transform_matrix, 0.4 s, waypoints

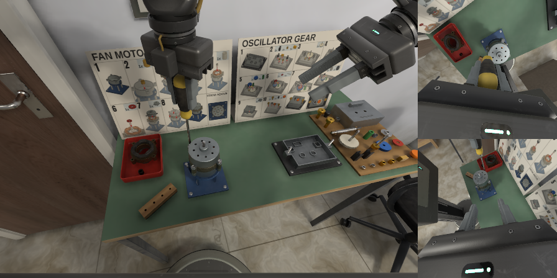R 427 -200 316, 0 71 -71, 100 0 0, 46. L 425 51 282, 1 0 -100, -49 -87 0, 29. Base. Head 0 50. Camera 127 0 510, 64 0 -77, 0 -100 0
right matrix: -0.001 1.000 0.002 0.427 0.709 -0.001 0.705 -0.200 0.705 0.002 -0.709 0.316; gripper: 0.046
left matrix: 0.873 -0.487 0.006 0.425 -0.487 -0.873 -0.002 0.051 0.006 -0.001 -1.000 0.282; gripper: 0.029
base: 0.000 0.000 0.000
head: -0.001 0.873

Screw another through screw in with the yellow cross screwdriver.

right matrix: -0.001 1.000 -0.001 0.427 0.713 0.002 0.701 -0.200 0.701 0.000 -0.713 0.316
left matrix: 0.859 0.512 0.005 0.424 0.512 -0.859 0.005 0.051 0.007 -0.002 -1.000 0.282; gripper: 0.000
